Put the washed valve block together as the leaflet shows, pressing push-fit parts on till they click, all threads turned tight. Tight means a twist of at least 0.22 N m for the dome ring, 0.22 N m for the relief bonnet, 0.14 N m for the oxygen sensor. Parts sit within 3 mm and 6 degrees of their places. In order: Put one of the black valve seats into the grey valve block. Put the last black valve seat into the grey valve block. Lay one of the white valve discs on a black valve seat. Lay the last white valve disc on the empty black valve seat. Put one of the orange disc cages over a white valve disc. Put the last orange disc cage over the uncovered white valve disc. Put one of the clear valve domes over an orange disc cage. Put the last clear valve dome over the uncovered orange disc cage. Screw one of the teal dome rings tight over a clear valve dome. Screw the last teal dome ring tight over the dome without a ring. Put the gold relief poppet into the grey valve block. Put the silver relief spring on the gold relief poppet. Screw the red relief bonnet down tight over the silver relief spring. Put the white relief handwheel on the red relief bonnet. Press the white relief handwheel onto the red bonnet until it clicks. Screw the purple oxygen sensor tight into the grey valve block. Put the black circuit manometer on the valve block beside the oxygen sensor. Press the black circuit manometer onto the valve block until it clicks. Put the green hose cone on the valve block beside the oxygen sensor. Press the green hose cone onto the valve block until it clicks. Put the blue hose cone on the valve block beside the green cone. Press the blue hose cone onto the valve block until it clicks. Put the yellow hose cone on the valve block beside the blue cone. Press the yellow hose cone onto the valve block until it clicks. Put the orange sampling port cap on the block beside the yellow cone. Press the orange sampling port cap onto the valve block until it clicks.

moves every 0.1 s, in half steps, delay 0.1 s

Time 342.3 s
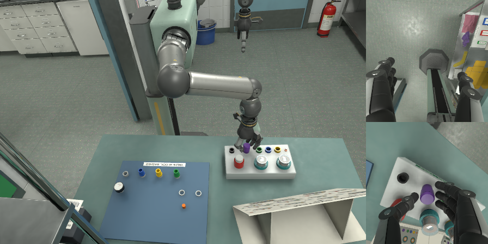C545 R541715414500600500582500558034t500473645i523525647m500525647r477524646e477608401 L563677570499600500485500401126t500576645i523426647m500426647r477426647e554585641

R496498502500422500500
R496498502500438500500t500503500i500497500m500497500r500498500
R499496503499456498500t500506500i500494500m500493500r500494500
R499496503499474498500t500509500i500491500m500490500r500491500
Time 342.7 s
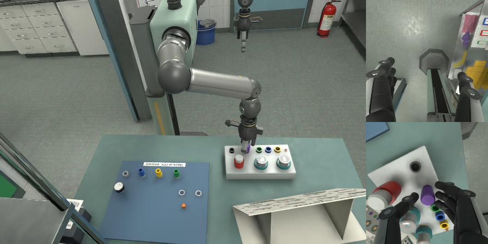C545 R541715414500600501536499593033t500474645i523525647m500525647r477524646e478605402 L563677570499600500485500401126t500576645i523426647m500426647r477426647e554585641

Rt500511500i500489500m500489500r500489500
R496498502500498500500t500503499i500500499m500498499r500500499
Rt500510495i500499498m500494496r500499498
Rt500517491i500496497m500489495r500497497
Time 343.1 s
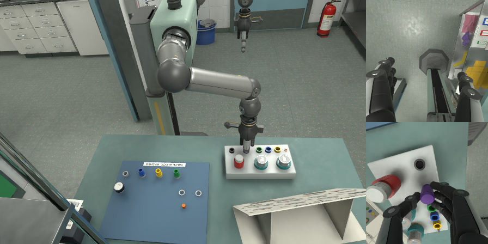C545 R541714414501600501524499597025t500479646i523515646m500521648r477515646e477604402 L563677570499600500485500401126t500576645i523426647m500426647r477426647e554585641

Rt500518492i500494498m500488496r500495498
Rt500518492i500493498m500485495r500494498
Rt500517493m500484495
R498496505
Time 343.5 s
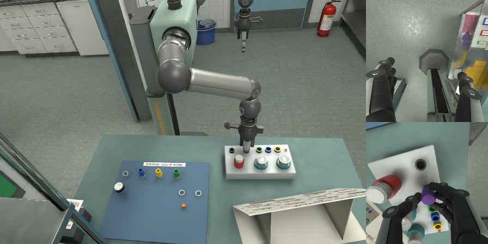C545 R541715413501600501524499597023t500482644i523511644m500523647r477512643e477604402 L563677570499600500485500401126t500576645i523426647m500426647r477426647e554585641

Rm500483495r500498500
hold
R498496505498510501500t500517493
R498496505500530500500
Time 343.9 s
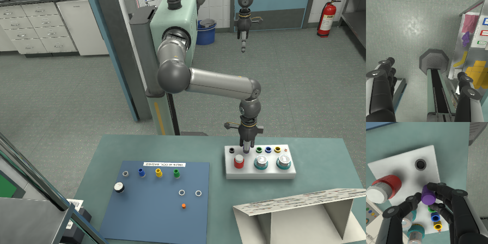C545 R541715413501600501525499597023t500482644i523509643m500522647r477509643e477604402 L563677570499600500485500401126t500576645i523426647m500426647r477426647e554585641

R498496505500550500500
R498496505500562500500
R500496504500566500500
R500496504500568500500
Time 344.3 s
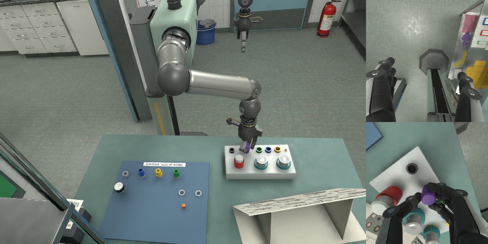C545 R541715414500600501559499581023t500482644i523509643m500523647r477509643e477606401 L563677570499600500485500401126t500576645i523426647m500426647r477426647e554585641

R500496504500570500500
R502496504500568500500
R502496504500566500500
R502496504500560500500
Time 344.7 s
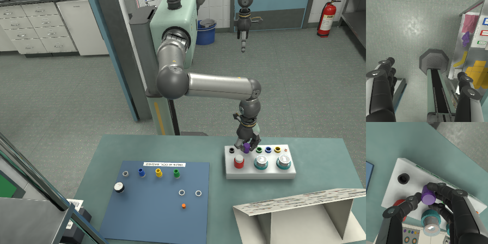C545 R541715414500600500590500543023t500482644i523509643m500523647r477509643e476609401 L563677570499600500485500401126t500576645i523426647m500426647r477426647e554585641

R503496501500554500500
R503496501500548500500
R503496501499542498500
R504496503499534498500i500499500m500482495
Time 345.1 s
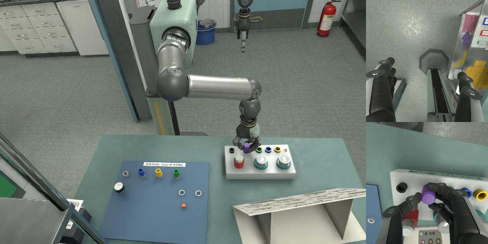C545 R540715414500600500600500507023t500482644i523509643m500522647r477509643e476611400 L563677570499600500485500401126t500576645i523426647m500426647r477426647e554585641

R504494503502524499500
R504494503502512499500
R504496503499506498500m500482494
hold
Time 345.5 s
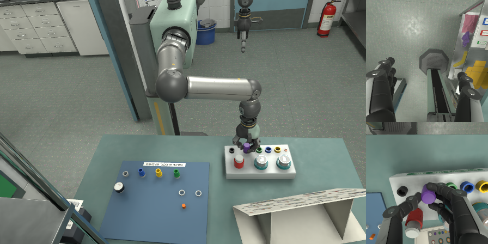C545 R540715414500600501600500493022t500482644i523508643m500522647r477509643e475612400 L563677570499600500485500401126t500576645i523426647m500426647r477426647e554585641

hold
R504496503500514500500
R504494503500526500500
R504494503499530498500
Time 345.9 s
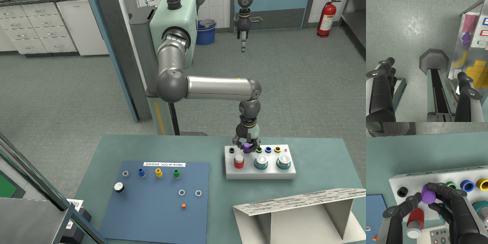C545 R540715414500600501599500487022t500482644i523508643m500522647r477509643e475612400 L563677570499600500485500401126t500576645i523426647m500426647r477426647e554585641

R504496503499530498500
R504496503499520498500
hold
hold
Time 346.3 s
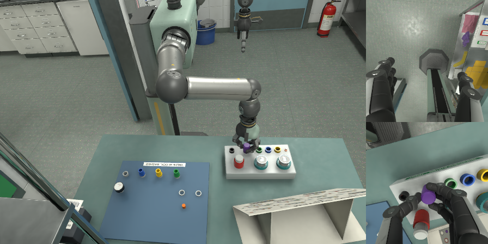C545 R540715414500600500596500472022t500482644i523507643m500522647r477509643e475613400 L563677570499600500485500401126t500576645i523426647m500426647r477426647e554585641

R504496500500508500500
R504496500500516500500
R504496500499518498500
R504496500499518498500
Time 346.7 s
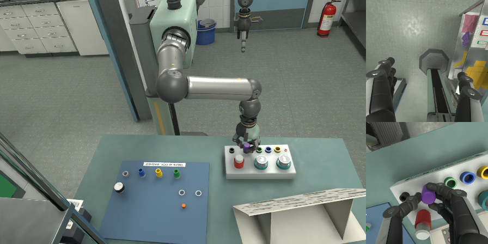C545 R540715414500600501594501466022t500482644i523507643m500522647r477509643e475612400 L563677570499600500485500401126t500576645i523426647m500426647r477426647e554585641

hold
hold
hold
R504494500499510498500
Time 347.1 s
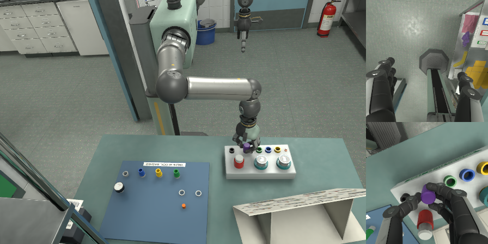C545 R540715414500600500592500461022t500482644i523507643m500522647r477509643e475613400 L563677570499600500485500401126t500576645i523426647m500426647r477426647e554585641

R504494500499516498500
R505496502499518498500
R505496502501518497500
hold
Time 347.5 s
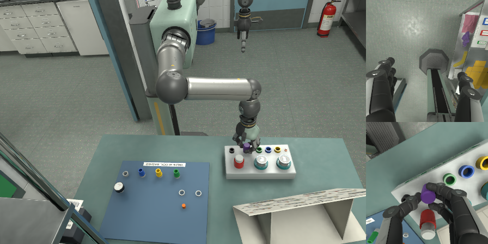C545 R540715414500600500588500453022t500482644i523507643m500522647r477509643e475613400 L563677570499600500485500401126t500576645i523426647m500426647r477426647e554585641

R505494502499506498500
hold
hold
R505494502500508500500
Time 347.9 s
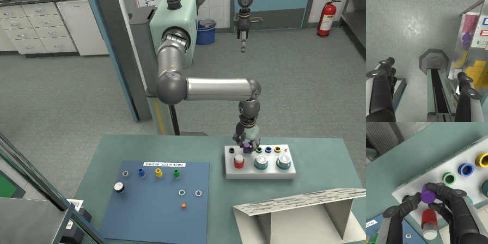C545 R540715414500600500586500450022t500482644i523507643m500522647r477509643e475613400 L563677570499600500485500401126t500576645i523426647m500426647r477426647e554585641

R505496502502516499500
R505496502501518497500
R505494502499518498500
R505494502499512498500t500516494m500481493
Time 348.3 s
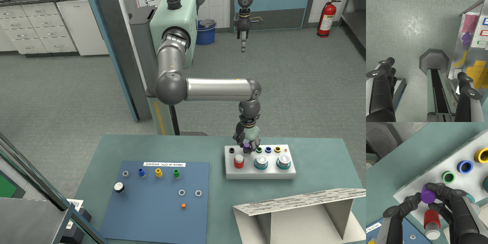C545 R540715414500600501582501442022t500482644i523507642m500522647r477509643e474614399 L563677570499600500485500401126t500576645i523426647m500426647r477426647e554585641

hold
hold
hold
R499498503500500500500
hold
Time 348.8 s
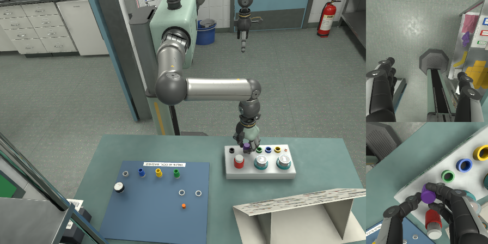C545 R540715414500600501580501440022t500482644i523507642m500522647r477509643e474614399 L563677570499600500485500401126t500576645i523426647m500426647r477426647e554585641

hold
hold
R498498501500500500500
hold
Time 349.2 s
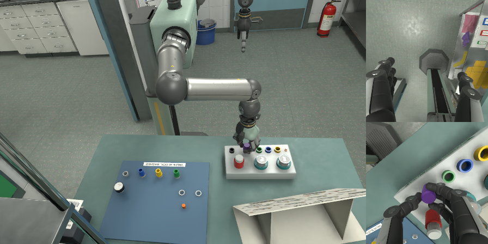C545 R540715414499600501581501441022t500483644i523507643m500522647r477509643e474614399 L563677570499600500485500401126t500576645i523426647m500426647r477426647e554585641

hold
hold
R498498501500500500500
hold
hold
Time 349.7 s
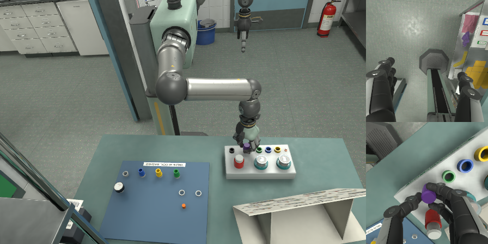C545 R540715414499600501581501442022t500483644i523507643m500523647r477509643e474614399 L563677570499600500485500401126t500576645i523426647m500426647r477426647e554585641

hold
Rt500512496i500499500m500484495
Rt500504499i500499500m500494499
Rt500499500i500501500m500501500
R496498502r500501500
Ri500502500r500502500
Rt500500499i500502500m500500499
Rt500498499i500504500m500502499r500503500
Rt500493500i500513502m500506500r500510502
Rt500489501i500520504m500508500r500513503
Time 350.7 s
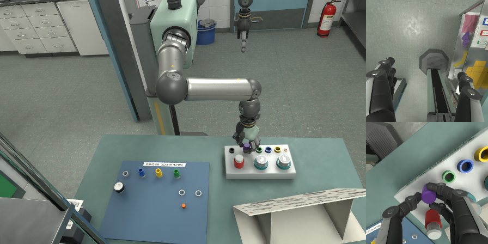C545 R540715414499600501581501442027t500481644i523508642m500525647r477511643e474614399 L563677571499600500485500401126t500576645i523426647m500426647r477426647e554585641

Rt500492501i500521504m500504500r500512503
Ri500512502m500500499r500508502
Ri500502501m500497500r500505501
R499496503i500498500m500497500
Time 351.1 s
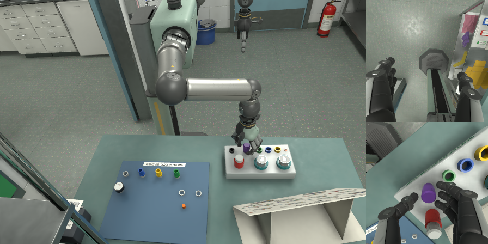C545 R540715414499600501581501441041t500473645i523528646m500531647r477523646e474614399 L563677570499600500485500401126t500576645i523426647m500426647r477426647e554585641

R504486503499502498500m500497500r500502500
R505472502499506498500e502480504
R503460501499506498500e501468506
R499456503e500458509
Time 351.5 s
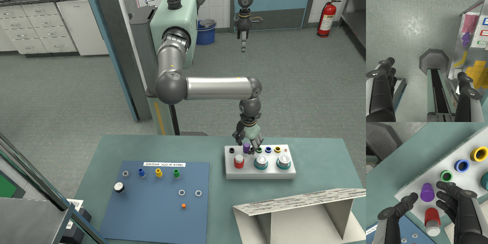C545 R541712414500600501580500440038t500472645i523528647m500528646r477526646e474613400 L563677570499600500485500401126t500576645i523426647m500426647r477426647e554585641

R496460502e501458511
R496470502e500466509
R498482501e503480505
hold
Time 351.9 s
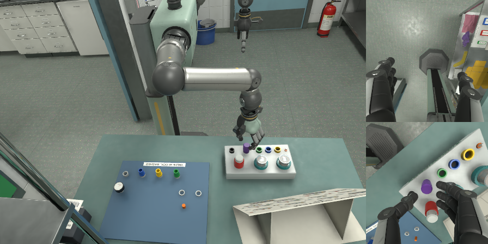C545 R541705414501600500579500439038t500472645i523528647m500527646r477527646e473605401 L563677571499600500485500401126t500576645i523426647m500426647r477426647e554585641

hold
hold
hold
B497508502
B492522504
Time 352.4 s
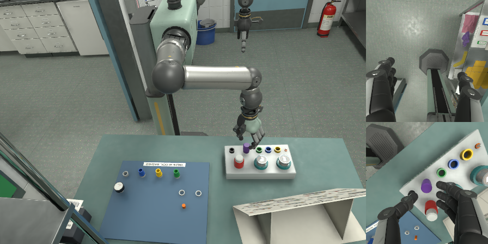C545 R541704414500600500579500439038t500472645i523528647m500527646r477527646e473604402 L563677570499600500485500401126t500576645i523426647m500426647r477426647e554585641

R495494509 B488535505
B487540506
B488534506
B492521504
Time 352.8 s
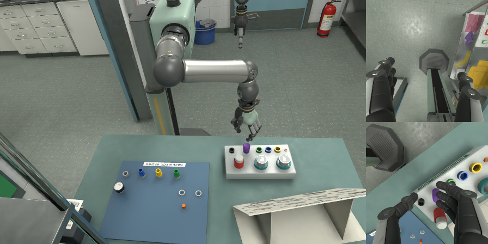C545 R540704428501600500580500440038t500472645i523528647m500527646r477527646e473604415 L560677585499600500487500401126t500576645i523426647m500426647r477426647e549585657

hold
hold
hold
hold
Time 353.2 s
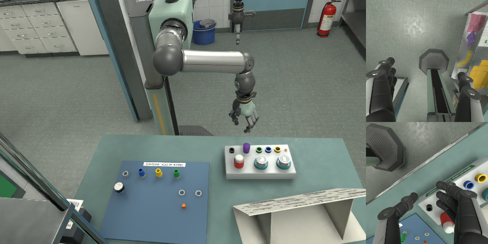C545 R540703436500600500581499441038t500472645i523528647m500527646r477527646e473604421 L559677593499600500487500401126t500576645i523426647m500426647r477426647e548585661

hold
hold
hold
hold
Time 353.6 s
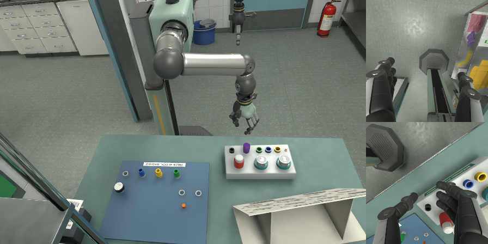C545 R540704434500600500580500441038t500472645i523528647m500527646r477527646e473604420 L559677591499600500487500401126t500576645i523426647m500426647r477426647e548585662

hold
hold
R480498496500498500500t500496500i500503500m500504500r500504500e487494502
R461500492500492500500t500492500i500507500m500507500r500508500e471482505
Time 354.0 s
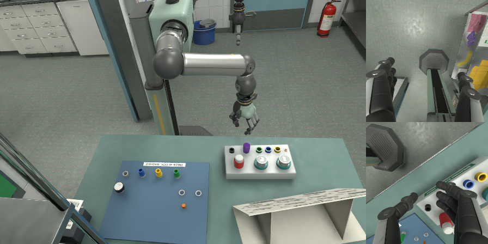C545 R540704434500600501580500441038t500472645i523528647m500527646r477527646e473604420 L559677591499600500487500401126t500576645i523426647m500426647r477426647e548585662

R441502484500482500500t500492500i500508500m500508500r500508500e457466512
R424504476500470500500e447454519
R407506467500460500500e436442528
R389510462500452500500i500501500e434434538
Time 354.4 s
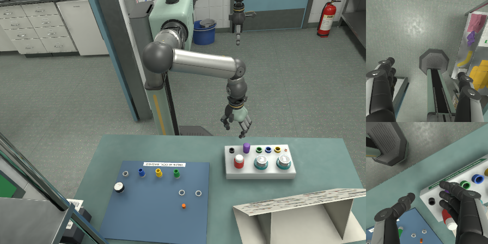C545 R529705430500600501588500452052t500465645i523535647m500534646r477534646e463598423 L559677591499600500487500401126t500576645i523426647m500426647r477426647e548585662

R378512458500446500500e437436545
R373512456498444501500e445442546
R371512457498442501500e453450545
R373512456500442500500e460458541
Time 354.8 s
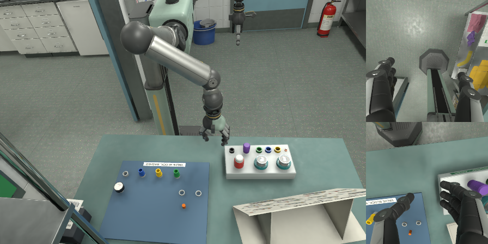C545 R504707420501600500599500489054t500464645i523535647m500535646r477535646e449584432 L559677591499600500487500401126t500576645i523426647m500426647r477426647e548585662

R372512455500442500500
R374510454500442500500
R372510455500440500500
R376508457500442500500
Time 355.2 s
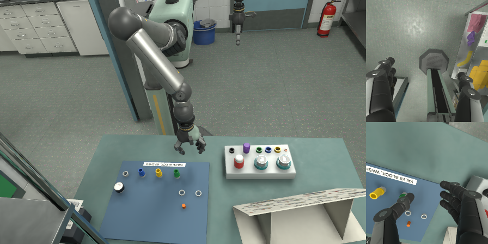C545 R477710410500600500595500532054t500463645i523535647m500535646r477535646e441576440 L559677591499600500487500401126t500576645i523426647m500426647r477426647e548585661

R375508455497442499500e503490507
R374508454497442499500e510498498
R374508454498442501500
R374510454497442499500
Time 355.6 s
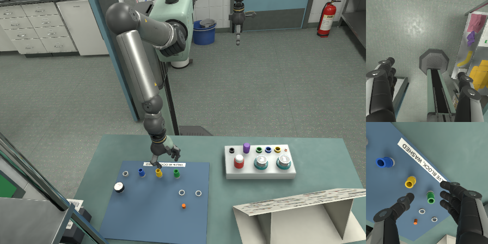C545 R453711401500600500576500565054t500463645i523535647m500535646r477535646e440574442 L559677591499600500487500401126t500576645i523426647m500426647r477426647e548585661

R372510455499442498500
R369508454497440499500
R380508457497444499500
R391508461498450501500e475548481
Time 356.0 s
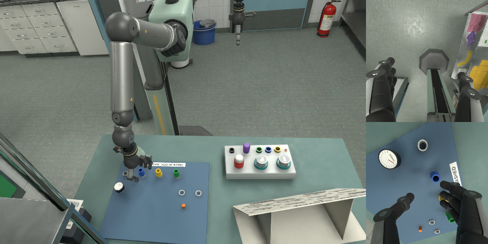C545 R421713390500600500536500593054t500463645i523535647m500535646r477535646e438581438 L559677591499600500487500401126t500576645i523426647m500426647r477426647e548585662

R412508469498464501500
R433510476497480499500
R456514487498492501500
R480518496
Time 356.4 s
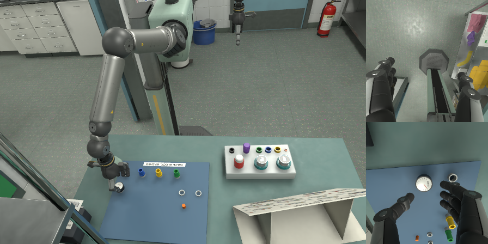C545 R402715382500600500509500600054t500463645i523535647m500535646r477535646e433590435 L559677591499600500487500401126t500576645i523426647m500426647r477426647e548585662

R496514500
R498506501
hold
hold
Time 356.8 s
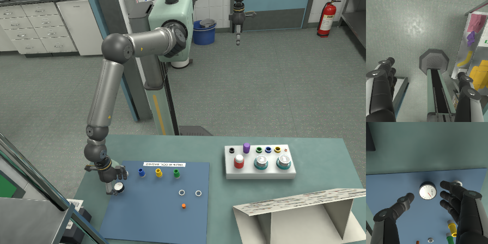C545 R400718381500600500508500600054t500463645i523535647m500535646r477535646e432594434 L559677591499600500487500401126t500576645i523426647m500426647r477426647e548585662

hold
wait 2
R500508504
R498518505
R498522505
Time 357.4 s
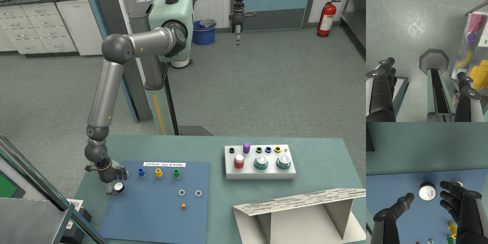C545 R400720382500600500508500600054t500463645i523535647m500535646r477535646e432594433 L559677591499600500487500401126t500576645i523426647m500426647r477426647e548585662

R499518503
R501510502
hold
R497498504
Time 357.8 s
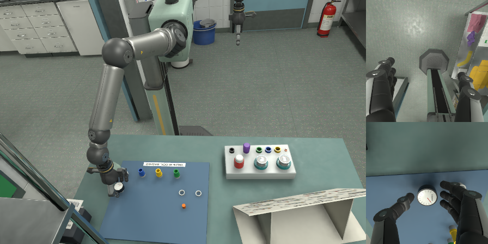C545 R400723382500600500508500600054t500463645i523535647m500535646r477535646e431597432 L559677591499600500487500401126t500576645i523426647m500426647r477426647e548585662

Rt500502500i500498500m500499500r500498500
Rt500505500i500495500m500495500r500495500
hold
Rt500505500i500495500m500495500r500495500
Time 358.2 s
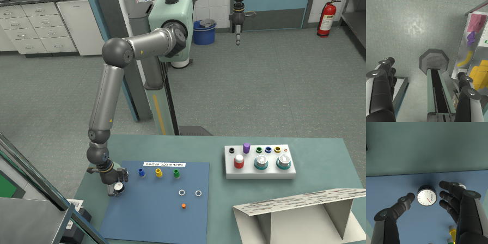C545 R399723382500600500508500600050t500466645i523533647m500533646r477533647e431597432 L559677591499600500487500401126t500576645i523426647m500426647r477426647e548585662

Rt500505500i500495500m500495500r500495500
Rt500505500i500495500m500495500r500495500
Rt500505500i500495500m500495500r500495500
Rt500500501i500495500m500499500r500495500
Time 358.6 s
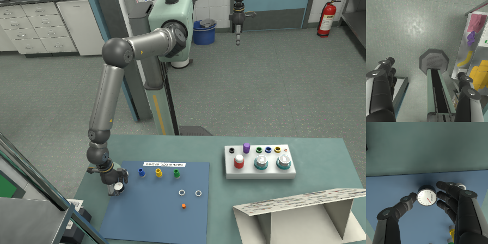C545 R399723382500600500508500600040t500471645i523527647m500528647r477527647e431597432 L559677591499600500487500401126t500576645i523426647m500426647r477426647e548585662

Rt500499500i500495500m500501500r500495500
Ri500495500r500495500
Ri500495500r500495500
Ri500495500m500499500r500495500
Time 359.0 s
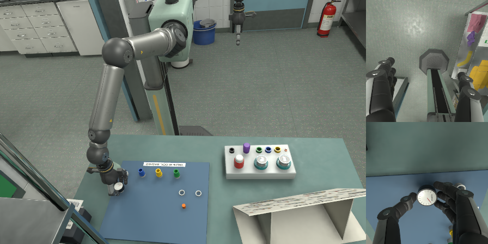C545 R399723382500600500508500600041t500470645i523522647m500529647r477522646e431597432 L559677591499600500487500401126t500576645i523426647m500426647r477426647e548585662

Ri500495500r500495500
Ri500495500r500495500
Ri500495500r500495500
Ri500498500r500495500
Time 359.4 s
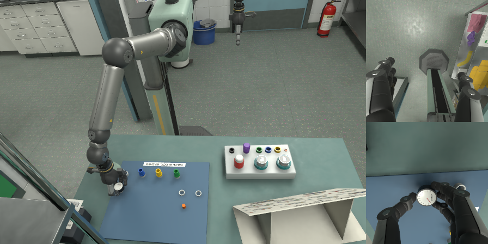C545 R399723382500600500508500600041t500470645i523516647m500528647r477515647e431597432 L559677591499600500487500401126t500576645i523426647m500426647r477426647e548585662

Ri500500499r500495500
Ri500499500r500499500
Rt500505499i500496499m500497499r500499499
Rt500509498i500494498m500496499r500498498
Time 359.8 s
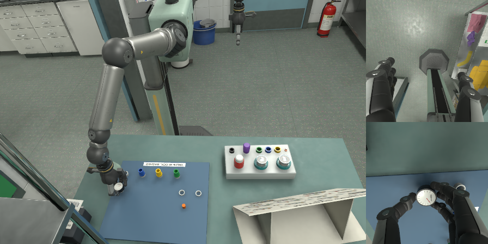C545 R400723382500600500508500600041t500469645i523516647m500528647r477513647e431597432 L559677591499600500487500401126t500576645i523426647m500426647r477426647e548585662

Rm500496499r500497498
Rr500496499
hold
Rm500496499
